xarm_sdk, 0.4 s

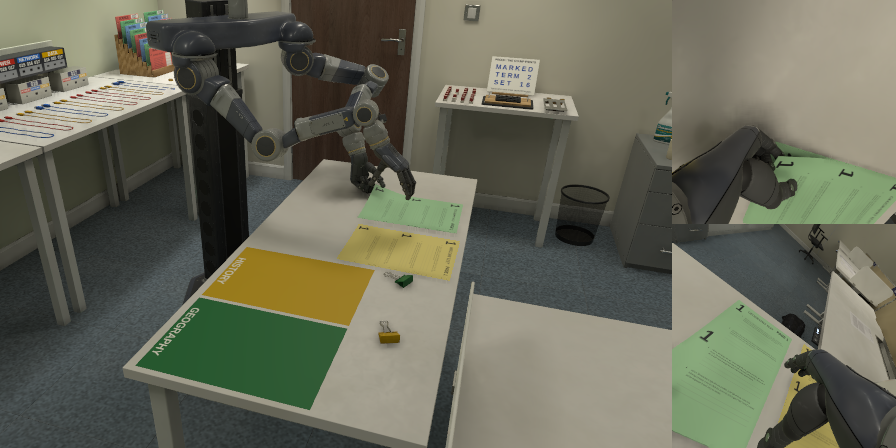R 618 63 867, -13 -5 -99, 92 36 -14, 96, tips 15 -12 123, 21 106 124, 4 107 126, -12 107 122, -28 104 102. L 490 189 788, 91 -10 -39, 39 -4 92, 10, tips 15 -29 125, 15 -63 125, 7 -44 73, -10 -40 66, -21 -39 59. Base. Camera 1453 -1165 1490, -58 68 -45, 75 66 3
right.set_servo_cartesian([618.5, 62.7, 867.4, -171.9, -0.3, 111.5])
right.set_gripper_position(850)
right.move_thumb(15.2, -12.3, 123.0)
right.move_index(20.8, 105.7, 124.2)
right.move_middle(3.8, 106.7, 125.7)
right.move_ring(-12.2, 106.9, 121.9)
right.move_little(-28.4, 104.3, 102.3)
left.set_servo_cartesian([490.5, 188.5, 788.0, 113.1, -0.1, 84.0])
left.set_gripper_position(85)
left.move_thumb(14.9, -28.7, 124.6)
left.move_index(15.3, -62.7, 125.2)
left.move_middle(6.6, -43.8, 73.5)
left.move_ring(-9.8, -40.4, 66.0)
left.move_little(-21.3, -39.2, 59.3)
base.move(0.0, 0.0, 0.0)

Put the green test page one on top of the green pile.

right.set_servo_cartesian([618.6, 62.7, 867.4, -171.9, -0.3, 111.5])
right.move_thumb(15.1, -12.4, 123.1)
right.move_index(20.9, 105.5, 124.5)
right.move_little(-28.3, 104.3, 102.4)
left.set_servo_cartesian([492.1, 187.9, 793.2, 113.1, -0.1, 84.0])
left.set_gripper_position(98)
left.move_thumb(15.3, -28.5, 124.5)
left.move_index(14.8, -65.9, 125.8)
left.move_middle(6.6, -43.7, 74.7)
left.move_ring(-9.8, -40.5, 66.1)
left.move_little(-21.1, -38.9, 59.0)
base.move(-0.1, -0.2, 0.0)
